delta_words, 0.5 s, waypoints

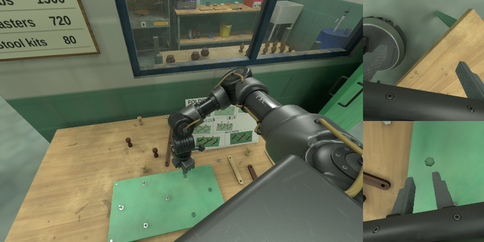R 5 683 340, 0 100 0, 56 0 -83, 28. L -530 604 -78, 0 100 0, -63 0 78, 110. Base. Camera 766, 0 72 69, 100 0 0

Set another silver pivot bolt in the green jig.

R right 56 down 16 away 89 ccw 2 L right 0 B500500500
